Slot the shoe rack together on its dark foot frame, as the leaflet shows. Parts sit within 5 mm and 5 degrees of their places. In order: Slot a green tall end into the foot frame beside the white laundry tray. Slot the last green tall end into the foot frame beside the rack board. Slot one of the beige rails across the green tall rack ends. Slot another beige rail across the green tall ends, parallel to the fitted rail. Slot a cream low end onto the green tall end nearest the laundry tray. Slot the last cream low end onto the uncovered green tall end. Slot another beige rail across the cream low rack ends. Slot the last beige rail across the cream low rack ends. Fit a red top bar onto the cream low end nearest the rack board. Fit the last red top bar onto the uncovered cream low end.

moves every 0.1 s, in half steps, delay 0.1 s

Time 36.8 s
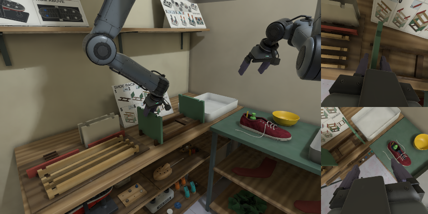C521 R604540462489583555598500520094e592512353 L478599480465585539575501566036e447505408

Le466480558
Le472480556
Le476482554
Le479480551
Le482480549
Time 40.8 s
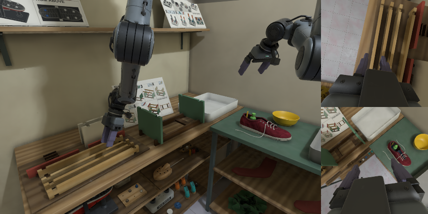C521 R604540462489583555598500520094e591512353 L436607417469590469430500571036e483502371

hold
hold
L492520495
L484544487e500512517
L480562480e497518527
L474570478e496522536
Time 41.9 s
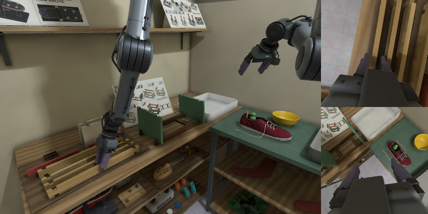C521 R604540462489583555598500520094e591512353 L428630410469590469430500572036e480509383

L497504499
hold
L501500502500500500464
hold
hold
hold
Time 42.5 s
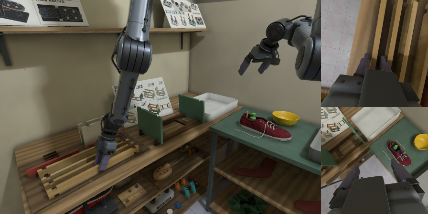C521 R604540462489583555598500520094e591512353 L427632409469590470430500572032e480510385

hold
hold
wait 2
L502480499
L504456500
L513438501
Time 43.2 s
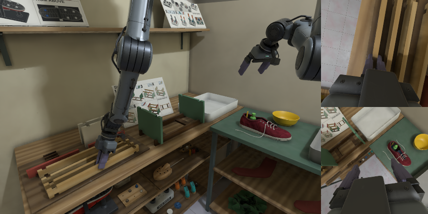C521 R604540462489583555598500520094e591512353 L427630410469590470430500572014e480509383

L528424507e513466444
L542418510500502500500
L547418510
L552420514500502500500
L555420516498504501500
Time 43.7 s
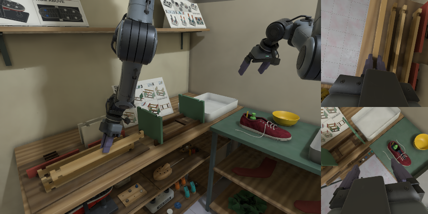C521 R604540462489583555598500520094e592512353 L436609411468590470431500573014e485500368

L558422517498504501500e444460465
L559426521500504500500e416462480
L557436521500504500500e397470505
L553448521e387478530
L541462517
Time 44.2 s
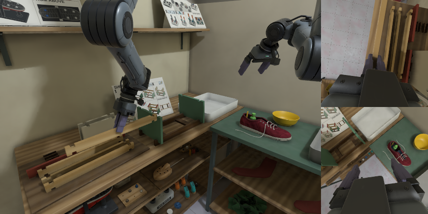C521 R604540462489583555598500520094e591512354 L452588417467590472434499575014e468489362

L526474512
L513488506500502500500
L503496501
hold
hold
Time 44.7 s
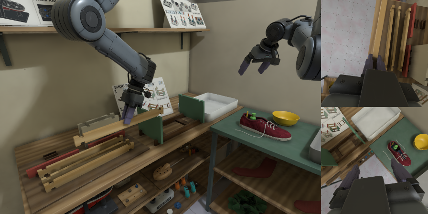C521 R604540462489583555598500521094e592512353 L459582420467590472435499576014e451487368

hold
hold
hold
L498500501
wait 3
B505499500
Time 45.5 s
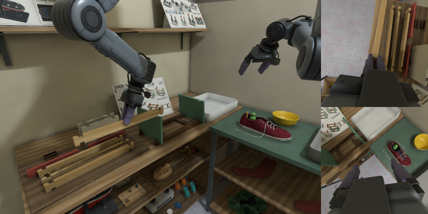C521 R604540462489583555598500520094e592512353 L458582420467590472435499576014e452487368

B515496500
B526492500
B536489500
B545487499
B552486499
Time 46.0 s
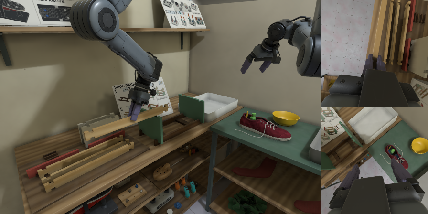C521 R612540473489583555598500520094e598512362 L466582431467590472435499576014e458487377

B556484500
B559483500
B562482500
B562482500
B559483500
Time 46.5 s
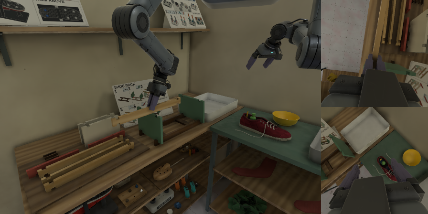C521 R631540502489583555598500520094e616512389 L485582460467590472435499576014e477487405

B554484499
B548486499
B541488500
B533491500
B523494500
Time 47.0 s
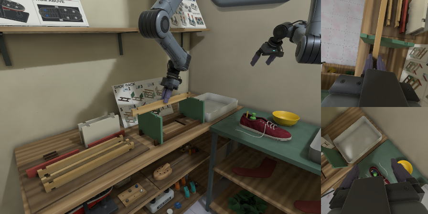C521 R647540525489583555598500520094e633512414 L502582483467590472435499576014e494487430

B512496500
hold
hold
hold
hold
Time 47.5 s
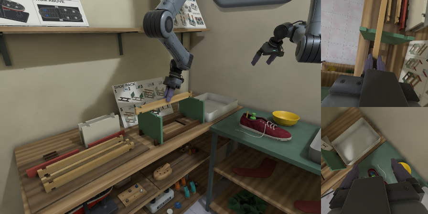C521 R650540529489583555598500520094e637512420 L504582487466590472435499576014e497487436

hold
hold
L520494507
L542488514
L557486521
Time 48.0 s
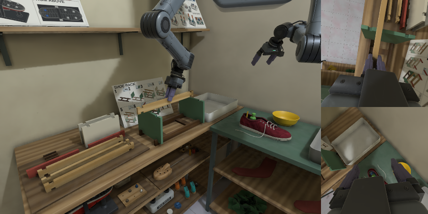C521 R650540529489583555598500520094e637512420 L508581488466590472435499576014e495487438

L569492523
L569508523
L561524520
L541530512
L522526507499500498500
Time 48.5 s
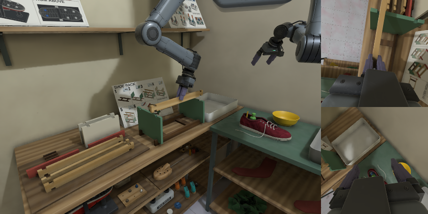C521 R650540529489583555598500520094e637512420 L524584494466590472435499576014e485494459

L507516502
L503506501
hold
hold
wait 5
L500508500
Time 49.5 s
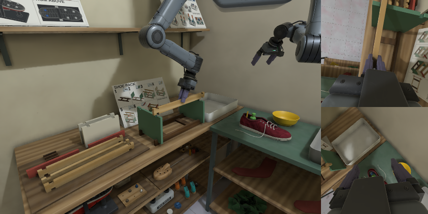C521 R650540529489583555598500520094e637512420 L526587494467590472435500576014e489498459

L499520498498498501500
L499524498
L500522500500500500500
L497520499
L501518502
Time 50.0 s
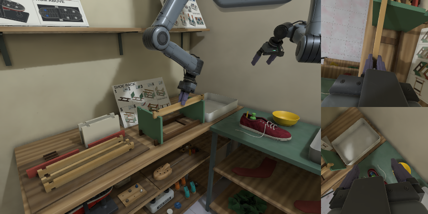C521 R650540529489583555598500520094e637512420 L526592494467590471434500576014e495500456

L499512498
hold
hold
hold
L499496498
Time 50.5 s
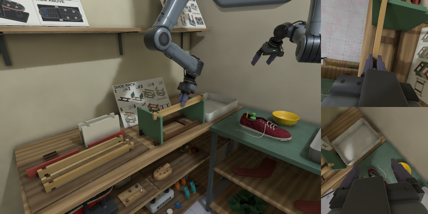C521 R650540529489583555598500520094e637512420 L526593494467590471435500576014e496500456

L499482498
L500470500
L500470500
L500482500
L500494500
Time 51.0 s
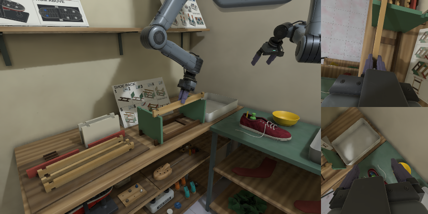C521 R650540529489583555598500520094e637512420 L526588494467590471434500576014e490498458

hold
L500498500
L500498500
hold
hold
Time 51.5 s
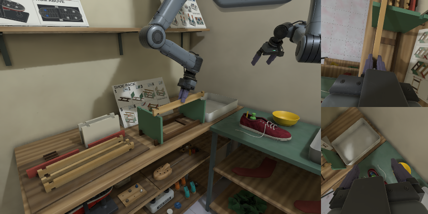C521 R650540529489583555598500520094e637512420 L526587494467590471434500576014e490498459

L501506502497500503500
L501512504
L502514506499500503500
L503516501
L502518499
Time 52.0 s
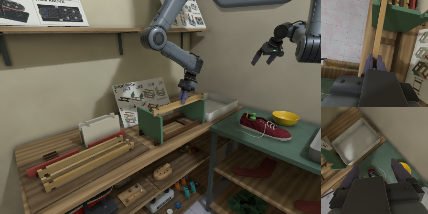C521 R650540529489583555598500520094e637512420 L526589495465589470435500576014e491500461

L500518500
L500518500
L501516502
hold
hold
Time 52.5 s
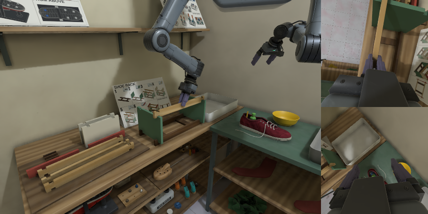C521 R650540529489583555598500520094e637511420 L526593495464588469434500576014e494502460

hold
L500502500
L500492500
L500480500500500500500
L499474498
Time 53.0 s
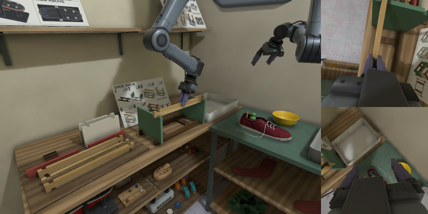C521 R650540529489583555598500520094e637512420 L526592495465588469435500576014e494501460

L501476502
L500482500
L500488500
hold
hold
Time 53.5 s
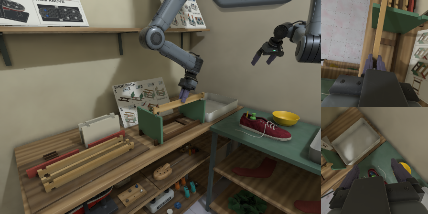C521 R650540529489583555598500520094e637512420 L526587494464588469434500576014e489499463

hold
hold
L501506502501500497500
L499512503
L499516498501500497500
L500518500
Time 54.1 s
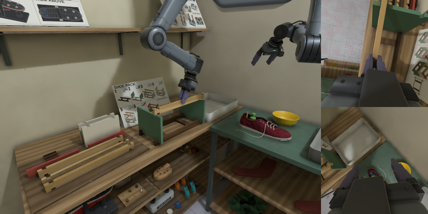C521 R650540529489583555598500520094e637512420 L526588495466589469435501576014e491500461

L500518500
L500518500
L500516500
L499520498
hold
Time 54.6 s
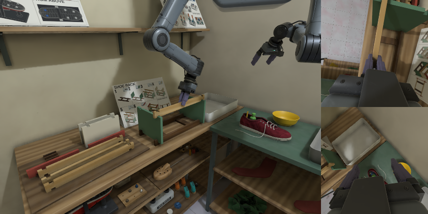C521 R650540529489583555598500520094e637511420 L526592495466589470435501576014e494501459

hold
L500510500
L500500500
L500490500500500500500
L500478500
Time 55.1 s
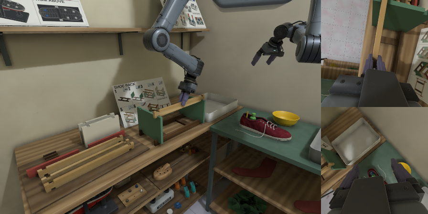C521 R650540529489583555598500520094e637512420 L526591495466589469435501576014e494501459

L498476501
L500482500
L499488498498500501500
L500494500
hold
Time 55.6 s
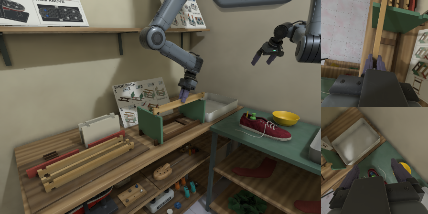C521 R650540529489583555598500520094e637512420 L526587495466589469435501576014e490499462

hold
hold
hold
L497510499502500499500
L497520497
L499522496502500499500
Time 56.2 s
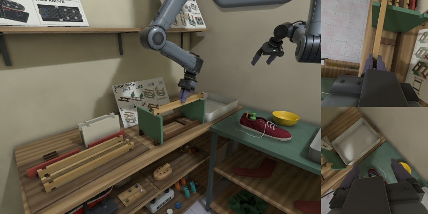C521 R650540529489583555598500520094e637512420 L526588494466589469435501576014e490499461

L498522501
L498522501
L500520500
L500512500
hold
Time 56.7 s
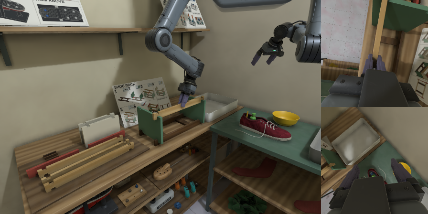C521 R650540529489583555598500520094e637512420 L526594494466589470435501576014e496501457

hold
hold
L500504500500500500522
hold
hold
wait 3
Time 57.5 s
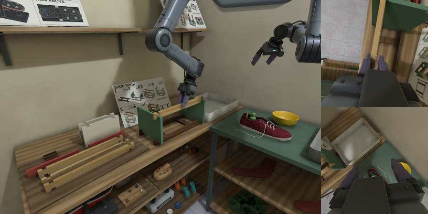C521 R650540529489583555598500520094e637512420 L526594494466589470435501576032e497502457

hold
Le498494490
hold
Le499492485
L501496502
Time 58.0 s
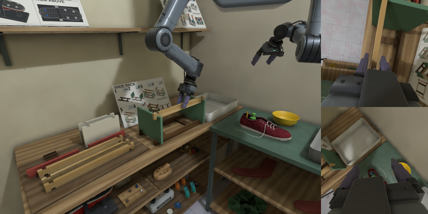C521 R650540529489583555598500520094e637512420 L526594494466589470435501576036e497501455

L499480498
L497462499e472482500
L483456494
L467456485
L443464474
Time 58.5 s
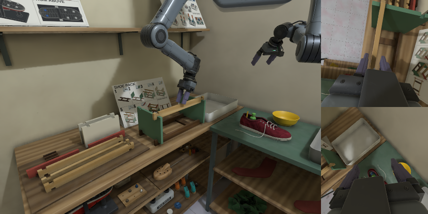C521 R650540529489583555598500520094e637512420 L524587494466589470435501576036e491496454

L426474468
L416484463
L410492465
L407500464500498500500
L404508468
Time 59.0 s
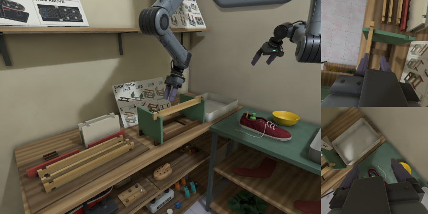C521 R650540529489583555598500520094e637512420 L504581485466589470435501576036e496484433

L406518471501498502500
L405524476503498501500e612530492
L409532479503496501500e578538515
L411540480501496502500e535540530
L416548487e506542538
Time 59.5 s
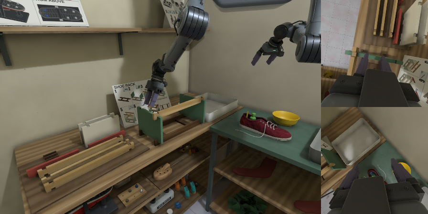C521 R650540529489583555598500520094e637512420 L477586477467589469432501573036e529489425

L419550490500498500500e491542544
L429550493502496499500e481538546
L438546495e475530541
L454536498
L470524499
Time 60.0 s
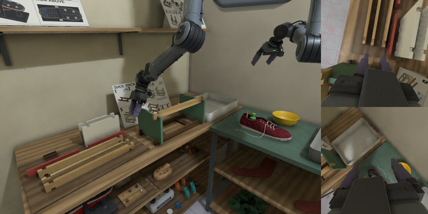C521 R650540529489583555598500520094e637511420 L456599473468589469430500572036e527500436

L485512499
hold
hold
hold
B499500500
B492501500
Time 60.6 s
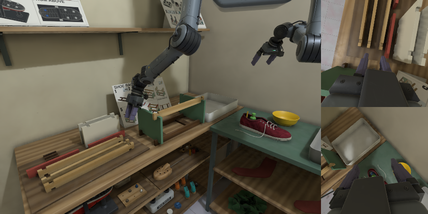C521 R650540529489583555598500520094e638511420 L452602473468589469430500572036e524502439

B480503500
B466505500
B455506499
B447507499
B442508500
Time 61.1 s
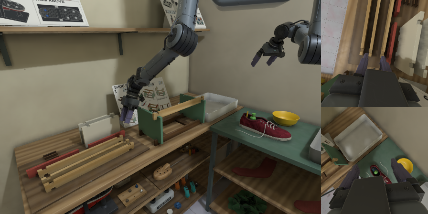C521 R644540517489583555598500520094e631511407 L446602461468589469430500572036e518502427

B442508500
B444508499
B450507499
B460505500
B472503500
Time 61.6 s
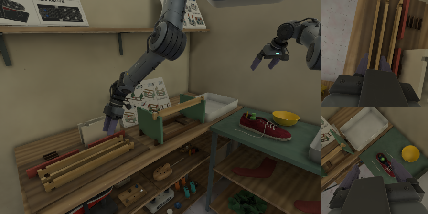C521 R630540488489583555598500520094e617511379 L432602432468589469431500572036e504502399

B486502500
hold
hold
hold
hold
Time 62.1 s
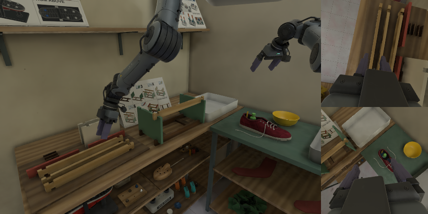C521 R627540481489583555598500520094e614511372 L428602426468589469431500572036e501502392

hold
hold
L496518495
L489538489
L484554485
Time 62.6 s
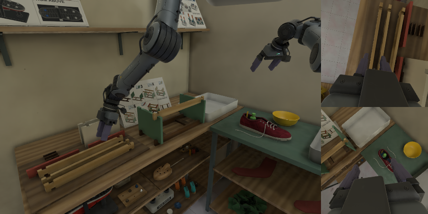C521 R627540481489583555598500520094e614511372 L428605425468589469430500572036e500502393

L481564479
L481570477
L480570480
L480562482
L483550483
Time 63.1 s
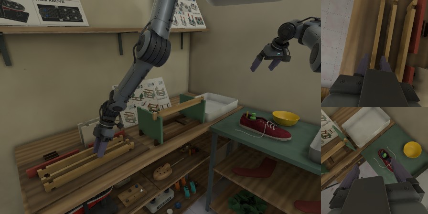C521 R627540481489583555598500520094e614511372 L422624419468589469430500572036e493507403

L488538485498498501500
L492528490
L494514496
hold
hold
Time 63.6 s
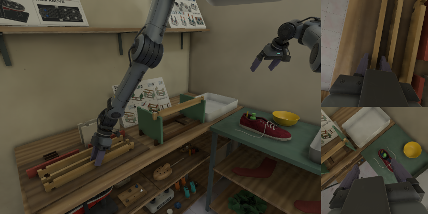C521 R627540481489583555598500520094e614511372 L419631416468589468430500571036e487510414

L502500499500500500464
hold
L500500500
hold
hold
hold
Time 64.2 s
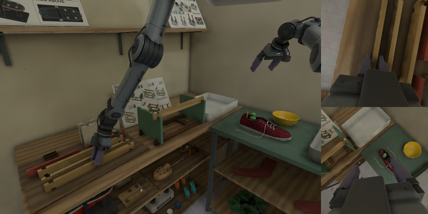C521 R627540481489583555598500520094e614511372 L420631416468589468430500571017e487510414

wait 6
L501502502
hold
hold
L503480503502502499500e508490469
L505456507502506499500e519482442
L512438515500516500500e526474426
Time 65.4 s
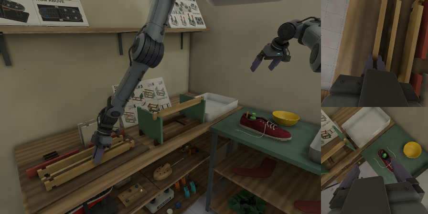C521 R627540481489583555598500520094e614511372 L420628417468589469431500572013e488509411

L525430531500528500500
L531436537500534500500
L530446540501536502500
L531452542501536502500
L533456543500536500500
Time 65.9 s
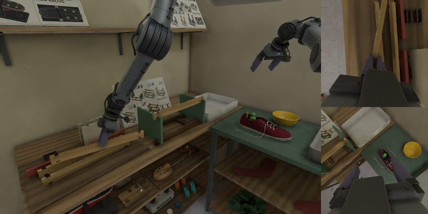C521 R627540481489583555598500520094e614511372 L427611426459589480454500589013e494500392

L533460543500538500500e487466464
L533462543500538500500e480466469
L533464541500536500500e480468475
L533466543500536500500
L533468543500538500500
